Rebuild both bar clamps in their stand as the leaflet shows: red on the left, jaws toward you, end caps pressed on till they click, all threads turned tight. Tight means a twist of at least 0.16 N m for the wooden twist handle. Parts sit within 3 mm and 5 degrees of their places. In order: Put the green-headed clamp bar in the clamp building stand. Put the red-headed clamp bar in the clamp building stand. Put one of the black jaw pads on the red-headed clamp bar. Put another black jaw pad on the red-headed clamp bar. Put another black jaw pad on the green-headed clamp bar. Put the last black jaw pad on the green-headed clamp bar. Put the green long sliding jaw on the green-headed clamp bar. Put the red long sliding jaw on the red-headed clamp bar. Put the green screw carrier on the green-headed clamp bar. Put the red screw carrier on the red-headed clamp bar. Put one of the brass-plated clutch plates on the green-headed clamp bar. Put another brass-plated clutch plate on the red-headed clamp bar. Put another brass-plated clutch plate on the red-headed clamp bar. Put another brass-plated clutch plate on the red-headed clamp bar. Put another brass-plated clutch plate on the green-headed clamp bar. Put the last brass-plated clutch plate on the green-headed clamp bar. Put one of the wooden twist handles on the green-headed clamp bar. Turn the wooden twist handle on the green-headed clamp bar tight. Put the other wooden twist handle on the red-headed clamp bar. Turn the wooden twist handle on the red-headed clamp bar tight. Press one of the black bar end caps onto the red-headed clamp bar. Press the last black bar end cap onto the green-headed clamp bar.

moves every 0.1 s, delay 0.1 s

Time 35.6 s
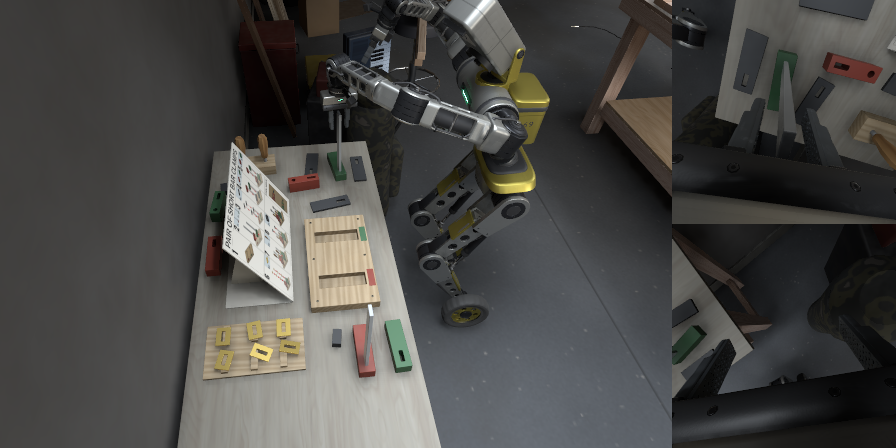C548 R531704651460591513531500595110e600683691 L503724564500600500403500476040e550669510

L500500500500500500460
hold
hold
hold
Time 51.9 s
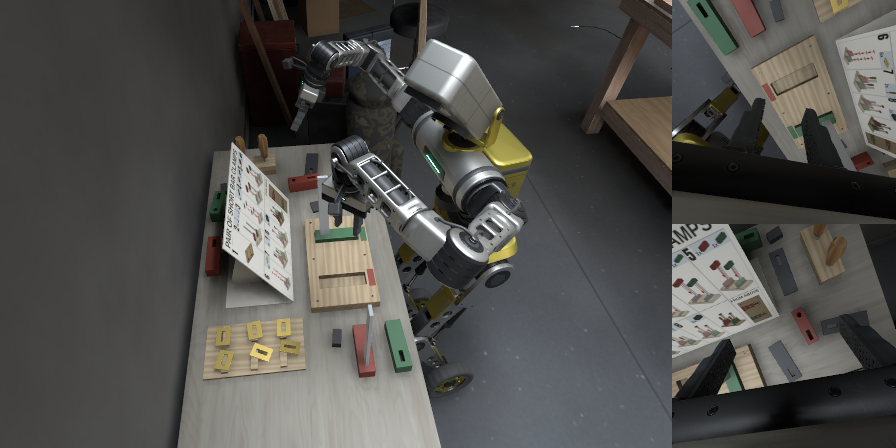C548 R471697540458591502506500600110e527676595 L508696422499600500414499551040e553655371

L513504449499475499500e535509476
L513505449500477499500e534512479
L513507449500479500500e534515481
L513509450500480500500e532516484
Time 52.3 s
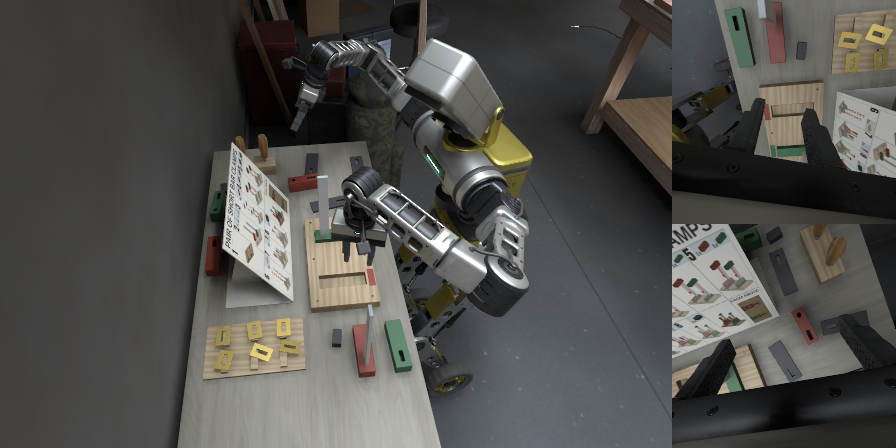C548 R471697540458591502506500600110e527676596 L513698400500600500402500517040e568660360

L511512454499483500500e528516487
L510514460499487500500e524515490
L507515472500491500500
L504514484500495500500
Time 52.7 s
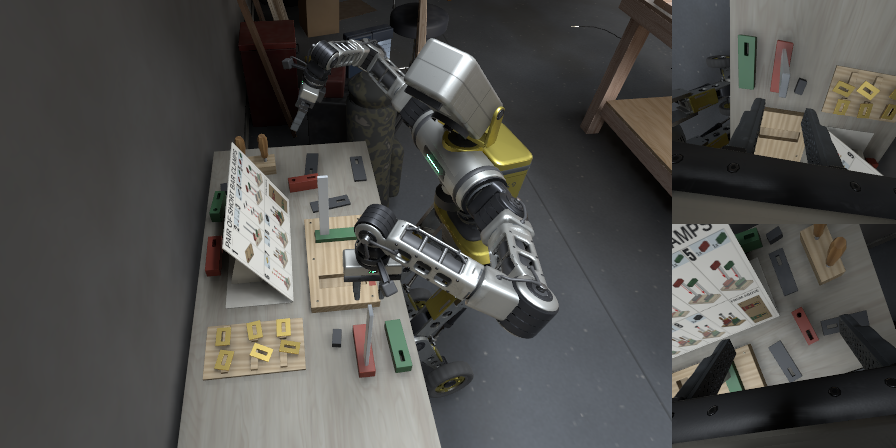C548 R471697540458591502506500600110e527676596 L518703381499600500400499494040e581667354

L501508493499498500500
hold
L500500500
hold
hold
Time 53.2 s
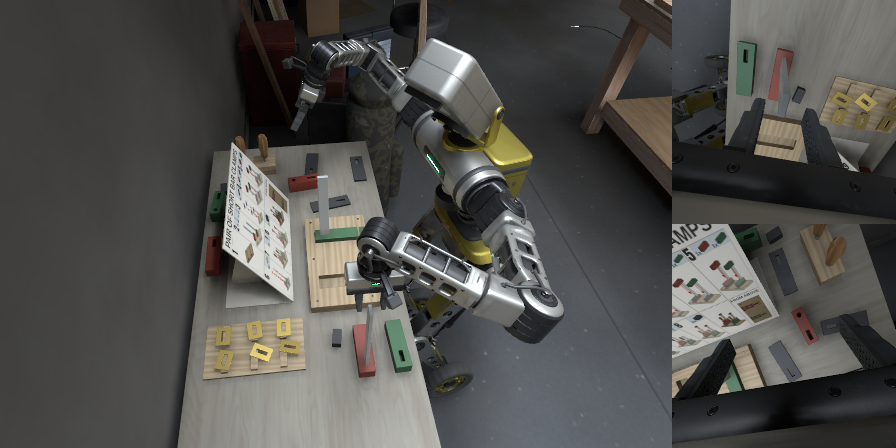C548 R471697540458591503506500600110e527676596 L518706378500600499400499491040e583670352

hold
hold
L499500501
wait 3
L500507501
L501515502501500499500
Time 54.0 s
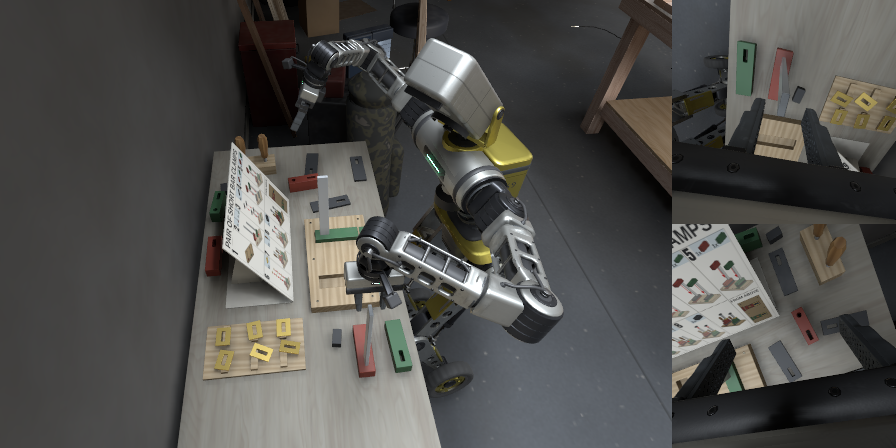C548 R471697540458591503506500600110e527676596 L518706379499600499400499491040e583669352

L501523501
L500527500
L500527500
L500523501
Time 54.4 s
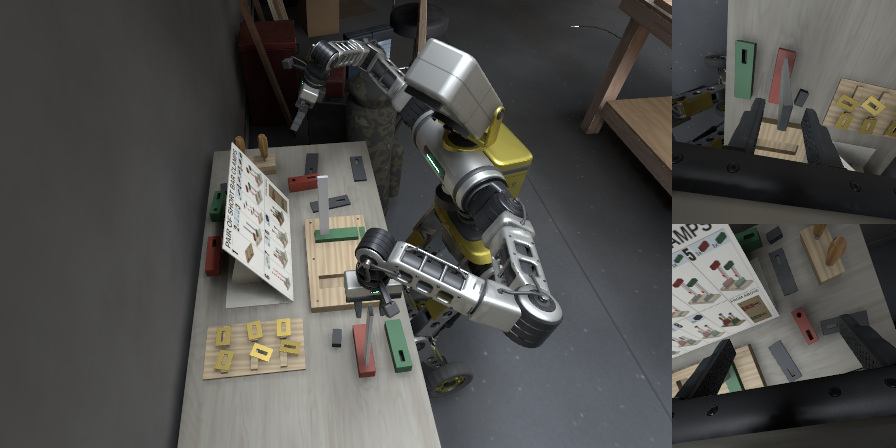C548 R471697540458591503506500600110e527676596 L518715379500600500400500491040e584673352

L500517500
L500511500
L500506500
hold
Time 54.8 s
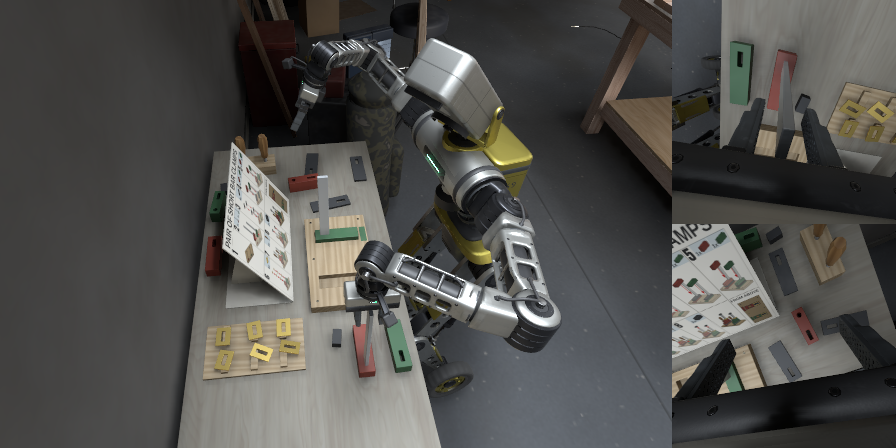C548 R471697540458591503506500600110e527676596 L518723379500600500400500491040e584675351

hold
hold
L500499500500500500460
hold
L500500500
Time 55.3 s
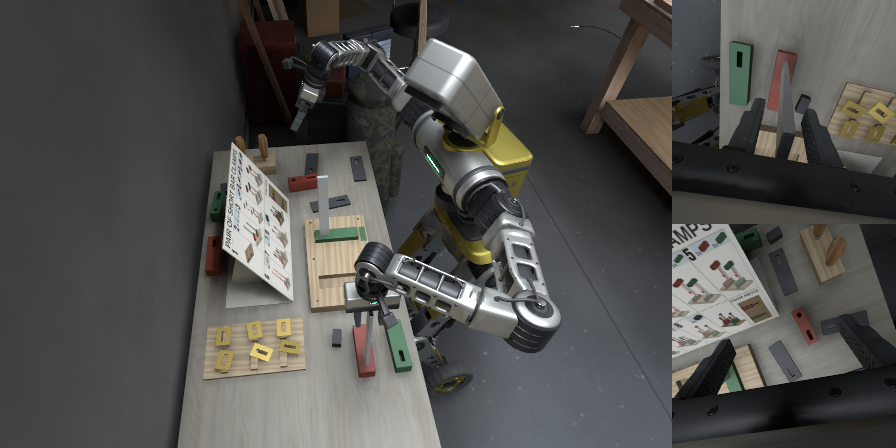C548 R471697540458591503506500600110e527676596 L518724379500600500400500491025e584675351

hold
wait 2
L500496500
L500488500
L497478507500504500500e494488503
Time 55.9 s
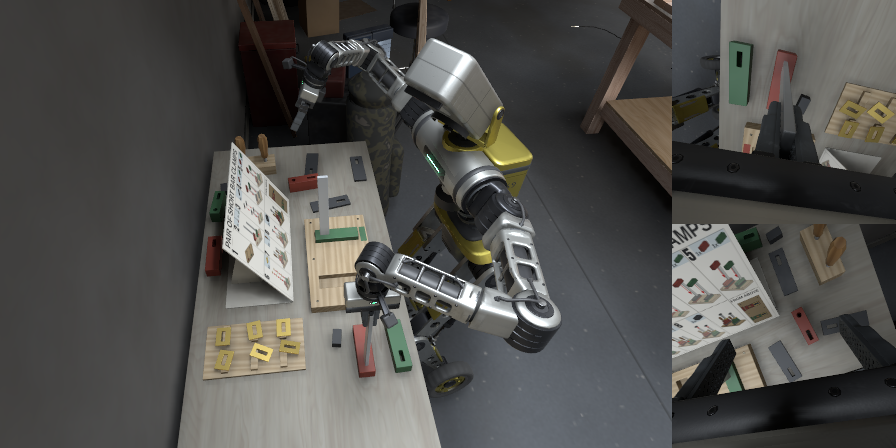C548 R471697540458591503506500600110e527676596 L518723379500600500400500491009e584675351

L493471519501511501500
L489470531501519501500
L485476539501526501500
L484484542500530501500
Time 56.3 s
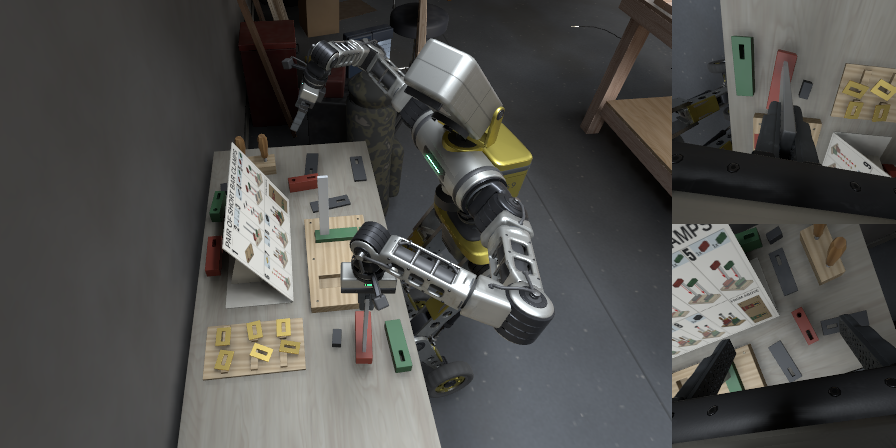C548 R471697540458591503506500600110e527676595 L516714386501600500400501507009e578670353

L485490541500531501500
L486492538501532500500e471489515
L486493537501532500500e472490516
L486493537501531500500e472492517
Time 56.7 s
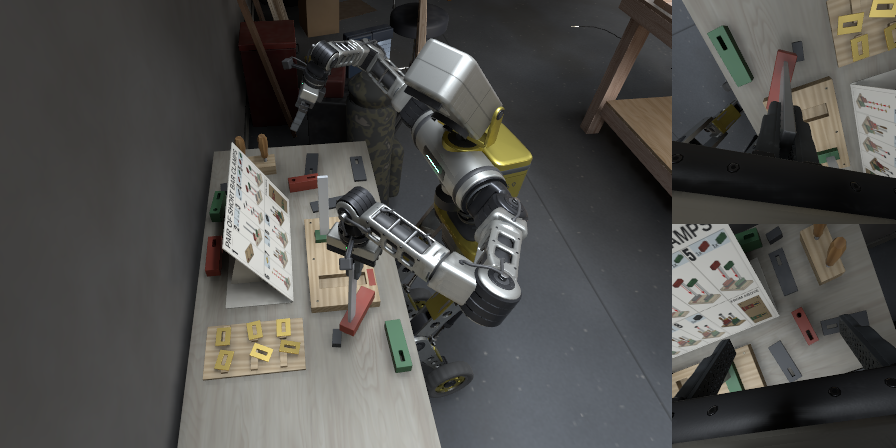C548 R471697540458591503506500600110e527676595 L509709404500600499414501551009e565665359

L486494537501531500500e472494518
L486496538501532500500e471495521
L486498540500532500500e470496524
L485499542500530500500e470498526
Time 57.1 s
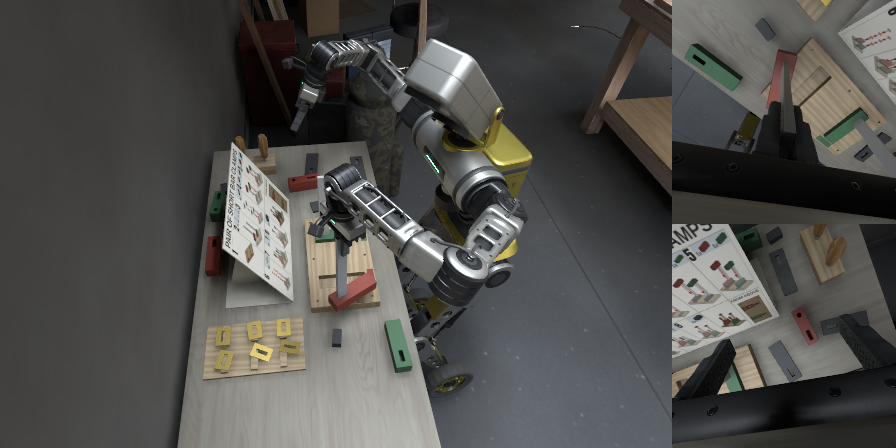C548 R471697540458591503506500600110e527676595 L503708420500600500448500585009e552662368

L485501542501526500500e471500528
L488504534501520500500e477502524
L492507523501512500500e485503516
L497505512500506499500e492501509
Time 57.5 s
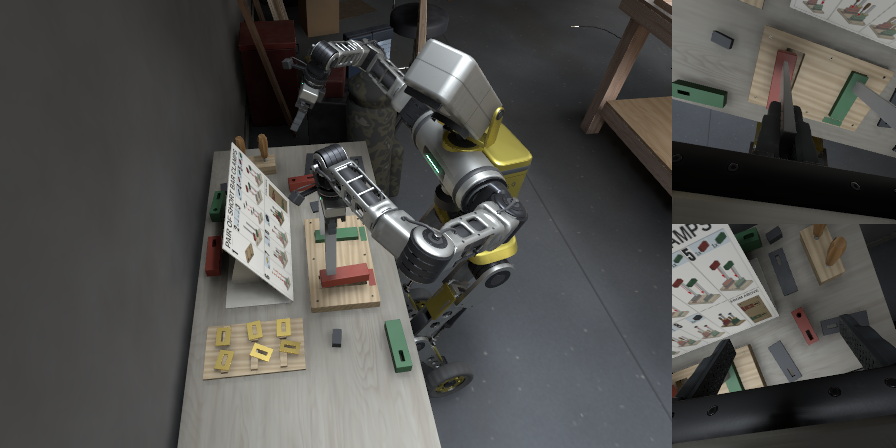C548 R470697540458591503506500600110e527676595 L497710437500600500485500599009e540662379

L499501504
hold
hold
hold
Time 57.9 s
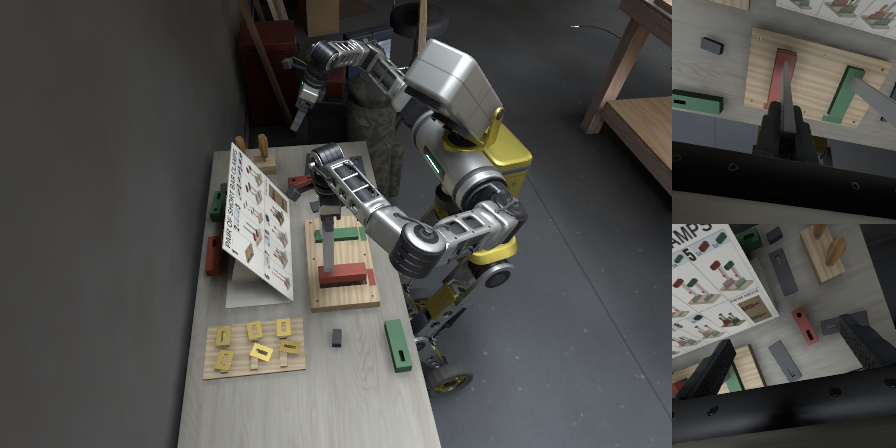C548 R470697540458591503506500600110e527676595 L496712440500600500490500599009e538663382

hold
hold
L501497500
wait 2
L501501501
L502504501
L502505501500501499500
L501504500
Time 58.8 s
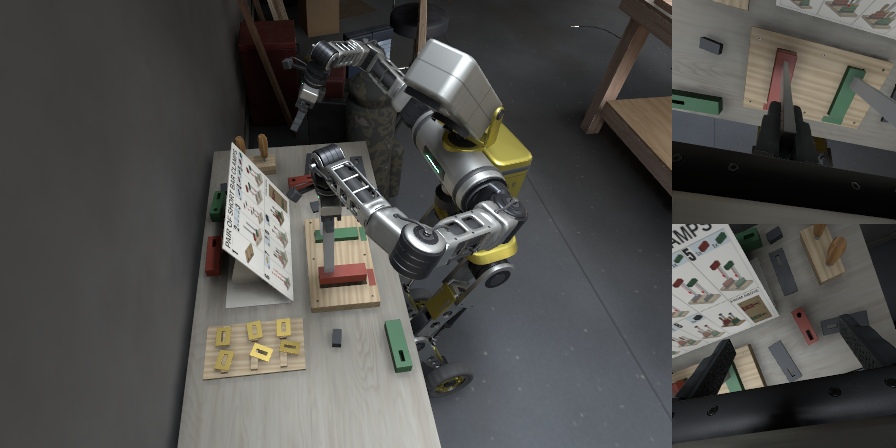C548 R471697540458591503506500600110e527676595 L496713440500600500490500599009e537663381

L501504501
L501503501
L501503500
L500504500
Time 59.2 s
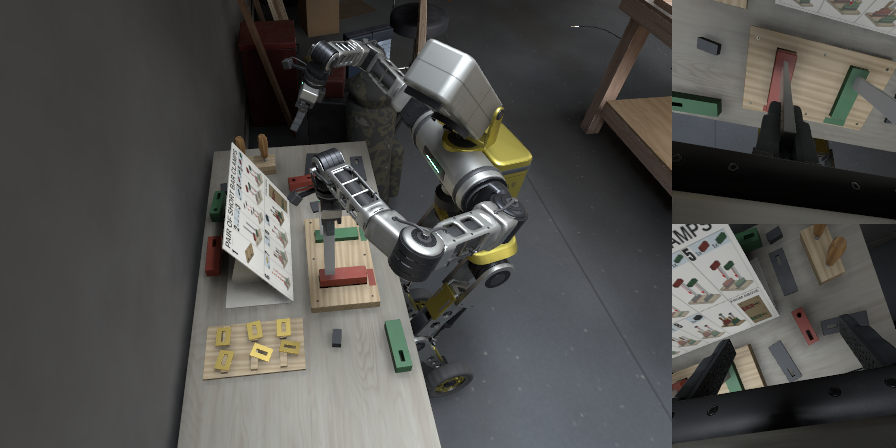C548 R471697540458591503506500600110e527676595 L496716440500600500491500600009e537665381

L501506500
L501505500
L501504500
L501503500
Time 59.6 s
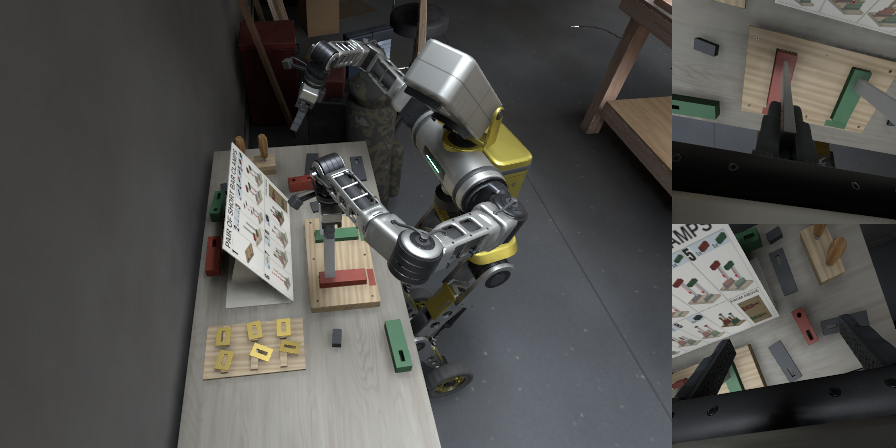C548 R470697540458591503506500600110e527676595 L496719440500600500491500600009e537666381

L501501500500500498500
hold
hold
hold
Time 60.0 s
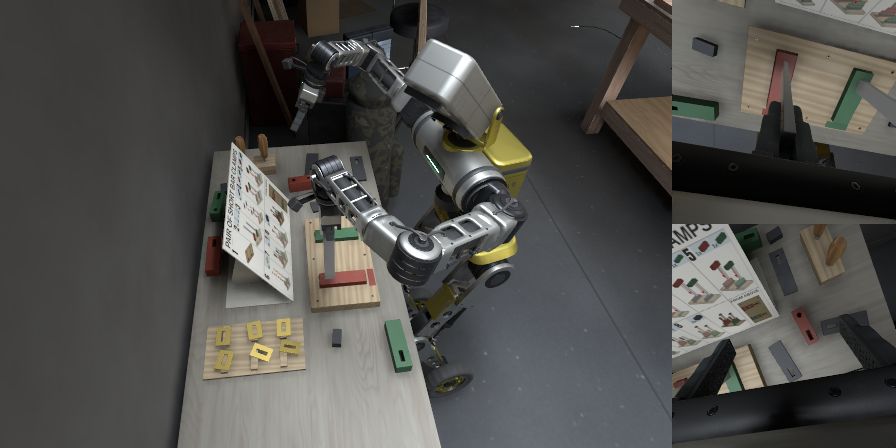C548 R470697540458591503506500600110e527676595 L496720440500600500490500600009e537667381

R500500500500500500460 L501501500500500500515
R500500500500500500460
R500500500500500500460
R500500500500500500489
hold
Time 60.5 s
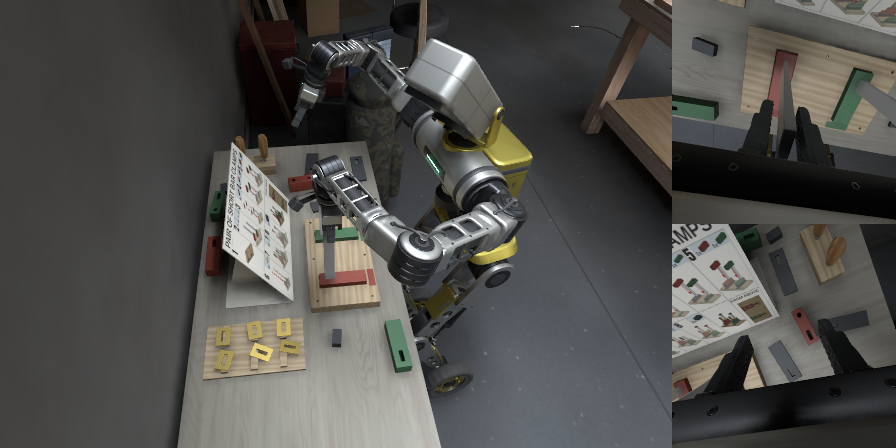C548 R471697540458591503506500600068e526676595 L496721440500600500490500600024e537667380

hold
R496500501500501499500 L500495500
R489502503500503498500 L500487500
R480507509500507497500 L500477500
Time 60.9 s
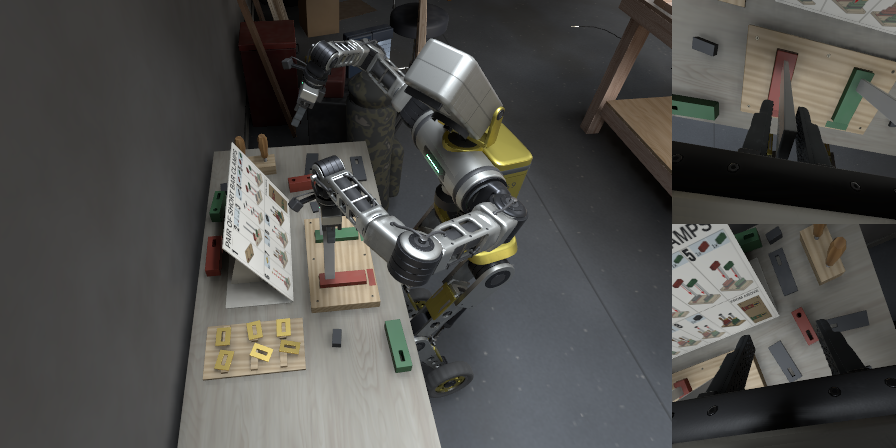C548 R470697540458591503507500600066e526676595 L497720440500600500490500600024e537667380

R473513519499512495500 L500468500e503483505
R474520528498516492500 L502466495e507481501
R481526535497520490500 L506470486500498501500
R489531539497523490500 L510479472499495504500
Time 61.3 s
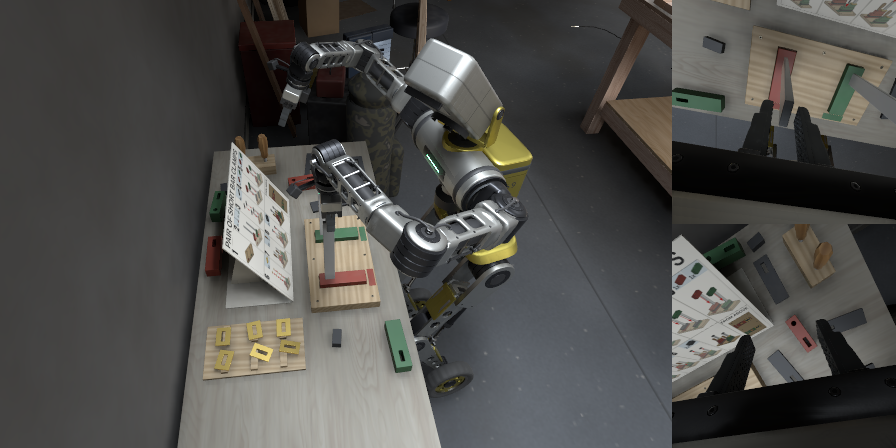C548 R460703547467594507523500597066e523676594 L497708440500600500490500600024e538661381

R497534539496525489500 L514487459499493506500
R504536536493526488500 L517492452499491507500
R510537532492528489500 L518495450498489508500e543505466
R513538527491529490500 L518496450497488509500e546504470
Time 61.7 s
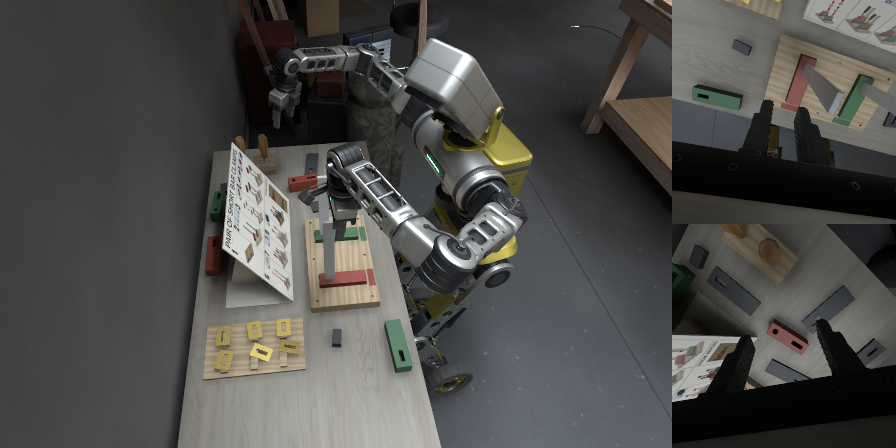C548 R458717564487599508556500583066e525680595 L502701423492600499480500598024e551660369

R514538522490528490500 L517495450497487510500
R514539518488528491500 L517495449496486510500
R514540514487529493500 L517496449495486509500
R515541511487528494500 L518496449495487509500
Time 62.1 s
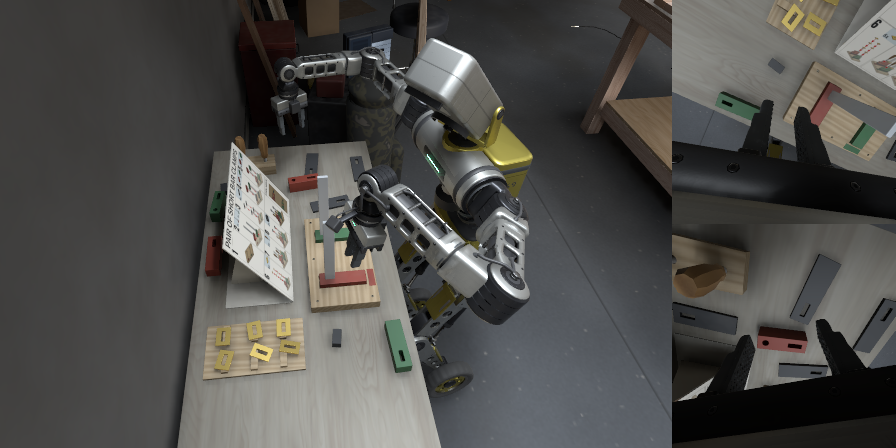C548 R464734574503600494586500551066e531685598 L510699402478597492462499592024e571664357

R516543509487527496500 L518496449495488508500
R518543507488525497500 L517497451495490507500
R519539506490521499500 L516497455496492505500
R517532504493514500500e521506505 L514498463497494504500
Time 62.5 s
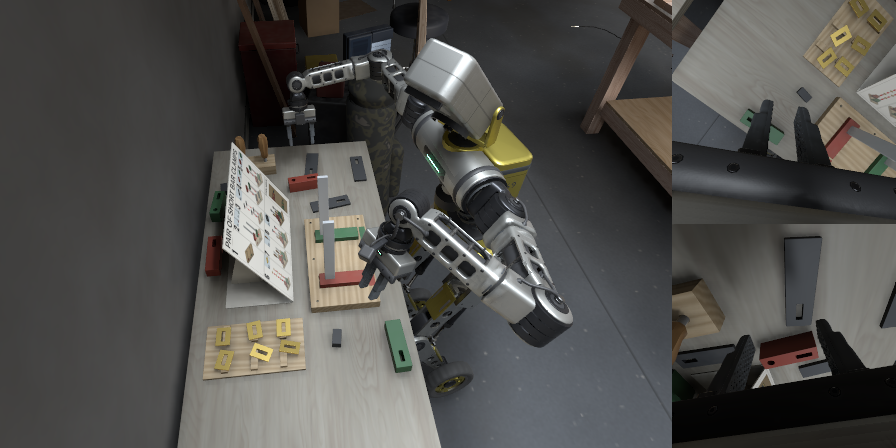C548 R471753578504596474599500513066e540688602 L517698380468593480446500584024e589672351

R514523502496508500500e515507504 L510499473498496502500e521508499
R508513500497504500500 L506499484499498501500
R503505500 L502499493
L500501498499499500500
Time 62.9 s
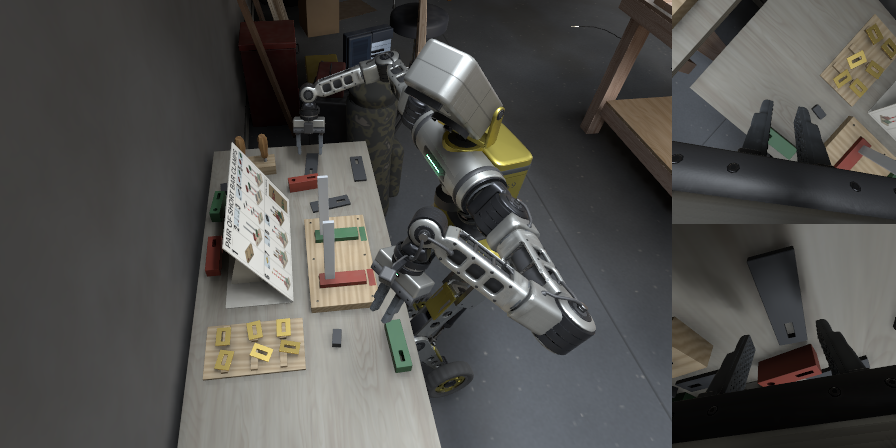C548 R477763579499594466600500497066e546691604 L522697367466591476441499581024e599677351

L500500500
L500500501500500500500
hold
R500501500
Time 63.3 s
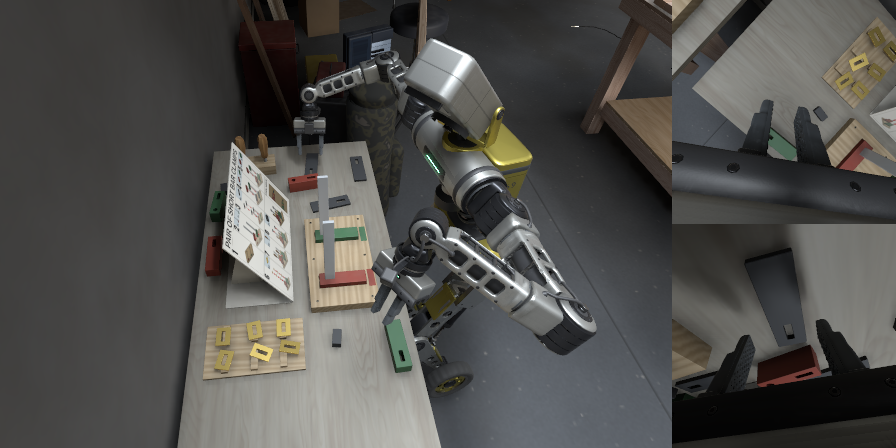C548 R477763579499594466600500497066e546691604 L522697367466591475440500580024e599677351

R500508501
R501516501501500500500
R501522501
R500524501
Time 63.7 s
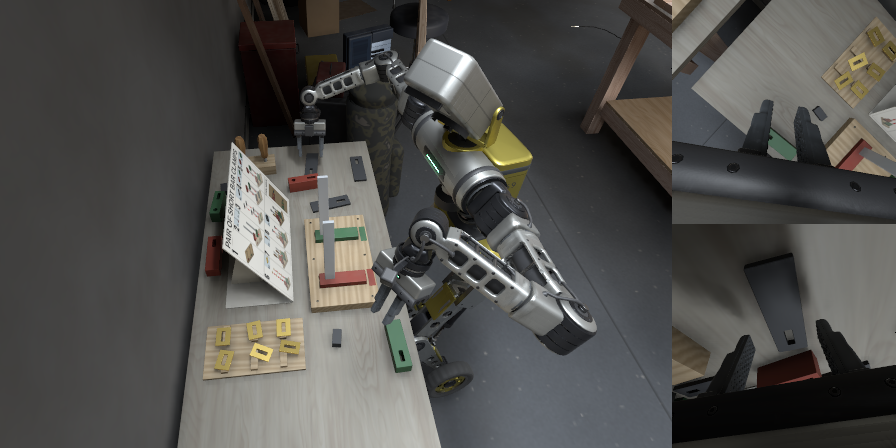C548 R477767579499594466600500497066e545690603 L522697367466591475440500580024e599677351

R500520501
R500513500
R500506500
hold
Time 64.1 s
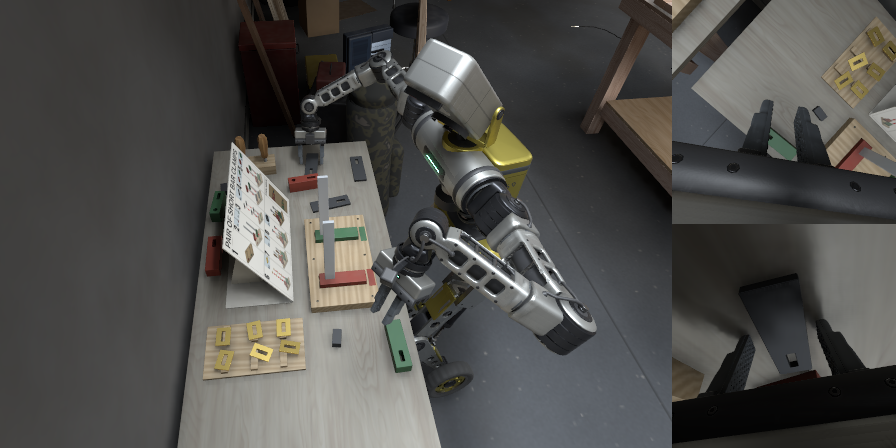C548 R477775579499594466600500497066e542690602 L522697367466591475440500580024e599677351

hold
R500500500500501500460
R500500500500501500460
R501500500500500500460
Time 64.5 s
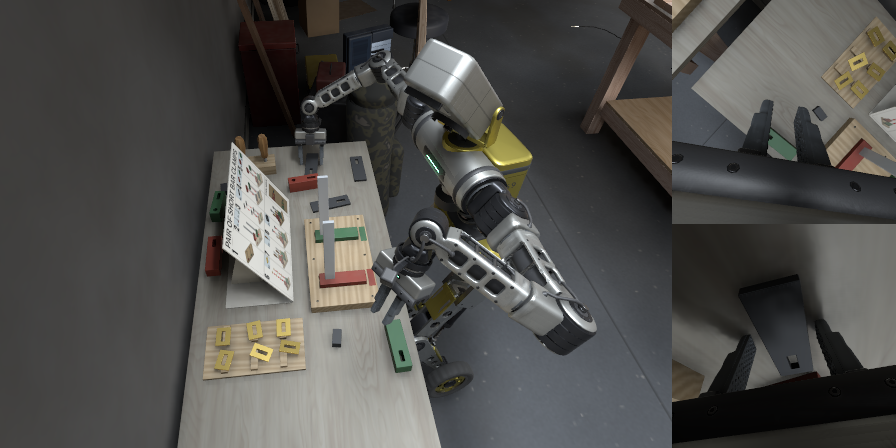C548 R477776579499594466600500497048e541690602 L522697367466591475440500580024e599677351

R500500500500500500490
R500495500500500500490
R500486499500500500490
R500474497500502500500
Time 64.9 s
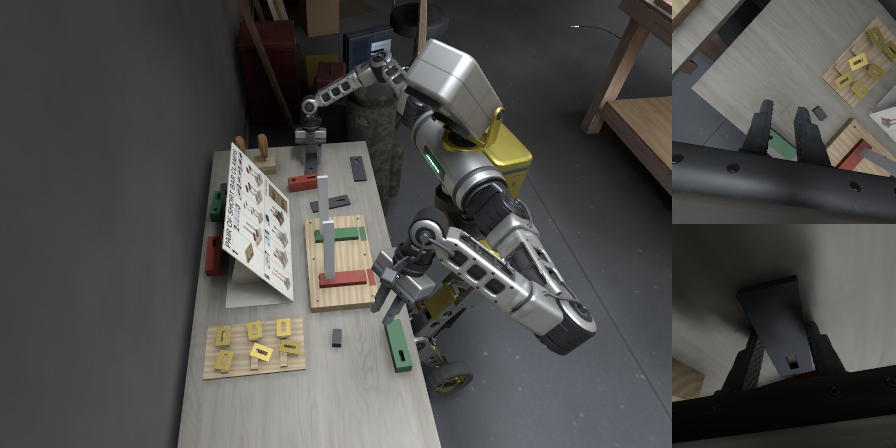C548 R477774579499594466600500497045e542690603 L522697367466591475440500580024e599677351

R499461494500505500500
R499453489500507500500
R499450483500509500500
R498452476500510500500
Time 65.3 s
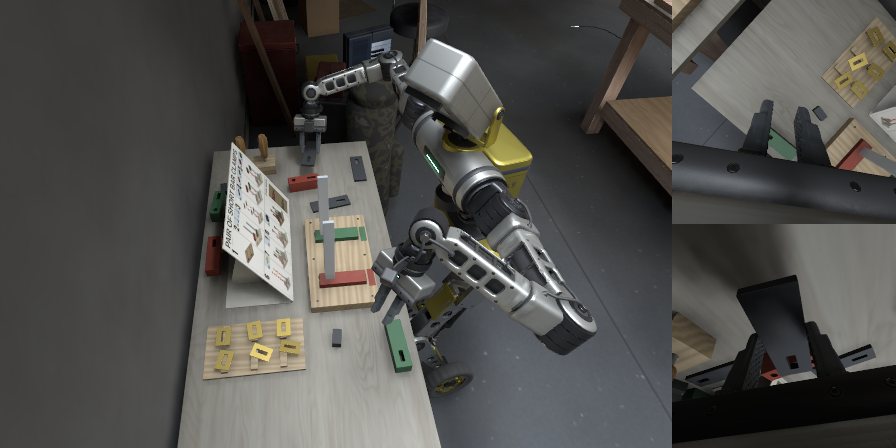C548 R477757576496594467599501488045e549690604 L522697367466591475440500580024e599677351

R498454470499511500500
R498456466499512499500
R497459463499513499500
R497463460500514500500
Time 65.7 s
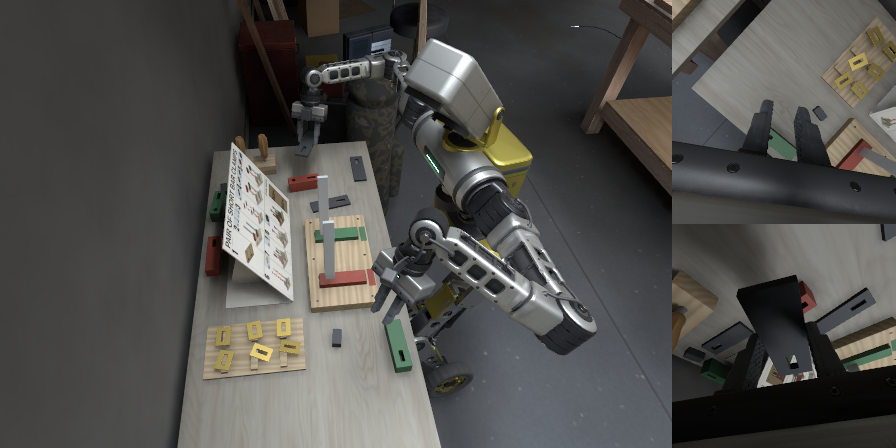C548 R476737562490594468596500471045e550690604 L522697367466591475440500580024e599677351

R497465458500515500500
R497467456499516500500
R497469454499516500500
R497471454499516500500
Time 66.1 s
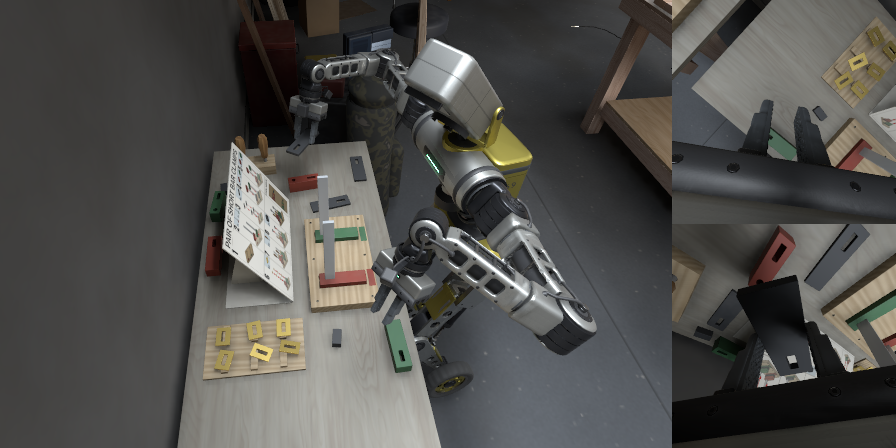C548 R475722544483594471587501450045e542688603 L522697367466591475440500580024e599677351

R497473453499517500500
R497474452499517500500e462481480
R497476451500517500500e460474474
R497478450500517500500
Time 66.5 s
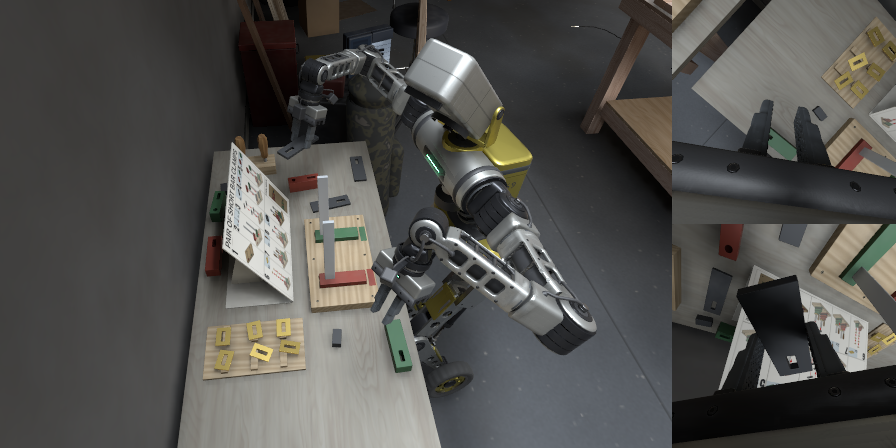C548 R473710523476594476572501430045e526681596 L522697367466591475440500580024e599677351

R498480450499517500500
R498481449499516500500
R497482448499516500500
R497484448499516500500
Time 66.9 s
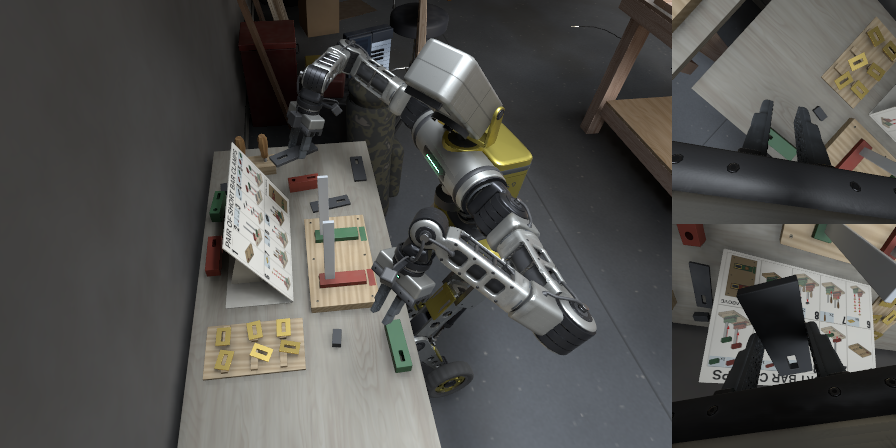C548 R472702501471594483553501415045e509670581 L522697367466591475440500580024e599677351

R497486448499515500500e477475448
R498488447500514500500e482476446
R498491447500513500500e487478443
R498494446499512501500
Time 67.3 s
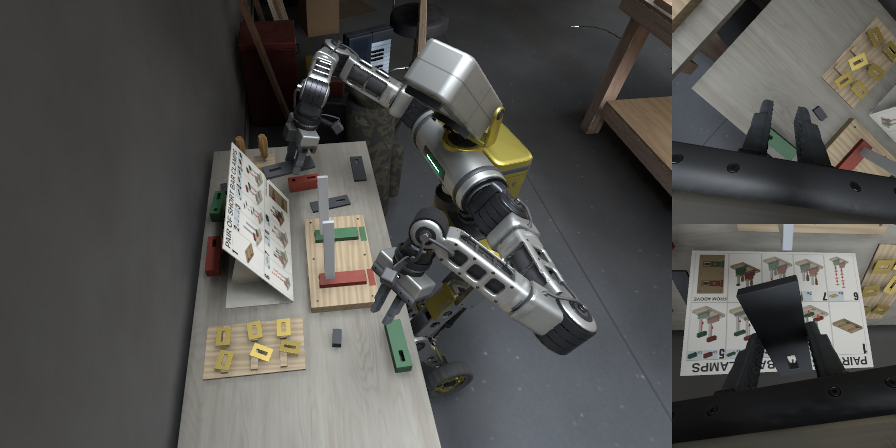C548 R471696478468594490532501405045e498659558 L522697367466591475440500580024e599677351

R498497446499511501500
R498504448500510500500
R498512452500508500500
R498517464499506501500
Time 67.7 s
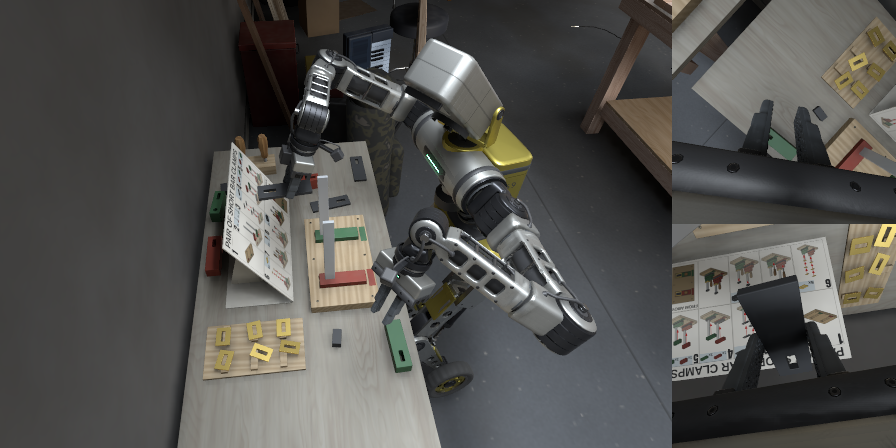C548 R470696456467594495516501401045e495654532 L522697367466591475440500580024e599677351

R498518481499504501500
R499514493
hold
R500502500
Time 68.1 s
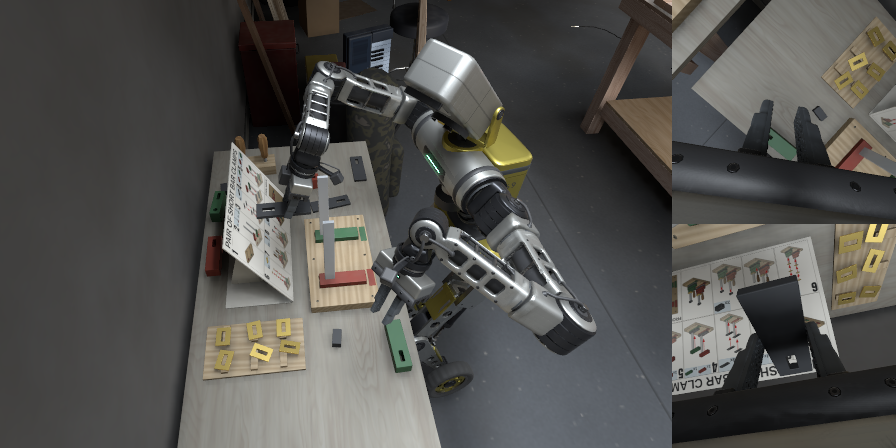C548 R469703448466594496511500401045e494657521 L522697367466591475440500580024e599677351

hold
hold
B496500500
B484500499
B468500498
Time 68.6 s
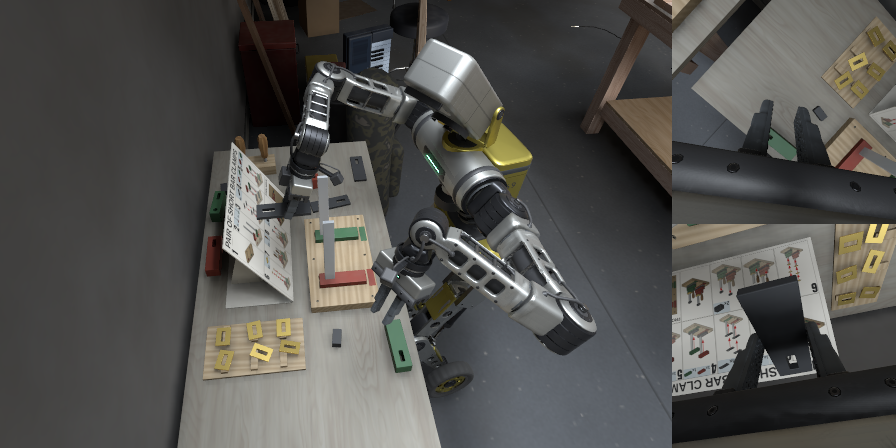C548 R470703448466594496512500401045e495657522 L522697367466591475440500580024e600677351

B454500497
B447500496
B447500496
B454500497
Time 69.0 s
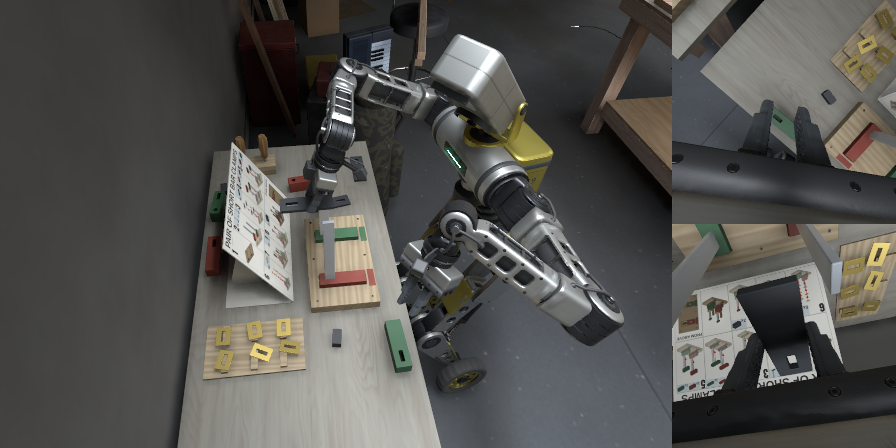C548 R487703454466594496511500401045e512657528 L538697373466591475441500581024e615677356

B466500498
B483500499
hold
hold
